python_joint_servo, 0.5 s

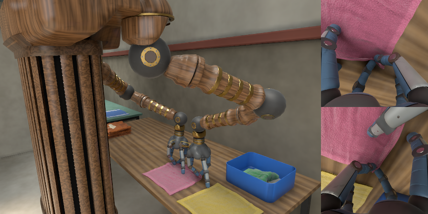R joints 34 70 -121 108 59 -69 112, 511 -70 31, 0 0 -100, 89 -46 0, 0, tips 0 -7 176, 115 0 177, 0 13 176, -115 0 177. L joints 40 64 -116 101 63 -77 46, 528 124 17, -10 5 -99, -90 42 11, 0, tips 0 12 177, 118 0 176, 0 -8 175, -117 0 176. Torso joints 459. Base. Camera -314 -770 649, 62 76 -22, 77 -64 -4
right.servo_j([0.596, 1.219, -2.118, 1.878, 1.035, -1.199, 1.958])
right.gripper.move(0.000)
right.move_thumb(0.000, -0.007, 0.176)
right.move_index(0.115, 0.000, 0.177)
right.move_middle(0.000, 0.013, 0.176)
right.move_ring(-0.115, 0.000, 0.177)
left.servo_j([0.705, 1.120, -2.031, 1.771, 1.094, -1.338, 0.801])
left.gripper.move(0.000)
left.move_thumb(0.000, 0.012, 0.177)
left.move_index(0.118, 0.000, 0.176)
left.move_middle(0.000, -0.008, 0.175)
left.move_ring(-0.117, 0.000, 0.176)
torso.move(0.459)
base.move(0.000, 0.000, 0.000)

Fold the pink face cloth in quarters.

right.servo_j([0.600, 1.226, -2.110, 1.894, 1.040, -1.210, 1.964])
right.move_thumb(0.000, 0.007, 0.166)
right.move_middle(0.000, -0.009, 0.160)
left.servo_j([0.708, 1.126, -2.025, 1.788, 1.099, -1.351, 0.807])
left.move_thumb(0.000, -0.005, 0.167)
left.move_index(0.116, 0.000, 0.177)
left.move_middle(0.000, 0.013, 0.161)
left.move_ring(-0.116, 0.000, 0.177)
